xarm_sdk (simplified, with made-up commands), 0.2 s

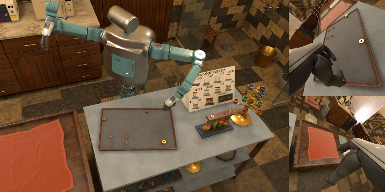R 445 -363 1314, 0 0 -100, 100 0 0, 96, tips 15 -12 123, 21 106 124, 4 106 125. L 336 444 919, -4 1 -100, -81 59 4, 21, tips 17 -22 107, 17 -72 108, 6 -44 74. Base. Camera 1449 569 2281, -64 -18 -75, -35 94 7
right.set_servo_cartesian([444.9, -363.1, 1314.3, -179.9, 0.0, 90.0])
right.set_gripper_position(850)
right.move_thumb(15.0, -12.0, 123.1)
right.move_index(21.2, 105.6, 124.3)
right.move_middle(4.0, 106.3, 125.3)
left.set_servo_cartesian([335.7, 444.2, 919.1, 177.6, -0.7, -126.0])
left.set_gripper_position(186)
left.move_thumb(16.6, -21.8, 106.6)
left.move_index(16.7, -71.9, 108.0)
left.move_middle(6.3, -43.7, 73.8)
base.move(0.0, 0.0, 0.0)

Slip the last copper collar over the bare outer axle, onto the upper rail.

right.set_servo_cartesian([444.7, -363.0, 1314.8, -180.0, 0.0, 90.0])
left.set_servo_cartesian([338.0, 382.0, 902.1, 178.7, -0.7, -136.0])
left.set_gripper_position(187)
left.move_thumb(16.2, -21.6, 107.0)
left.move_index(16.7, -71.9, 107.9)
left.move_middle(6.3, -43.9, 73.7)
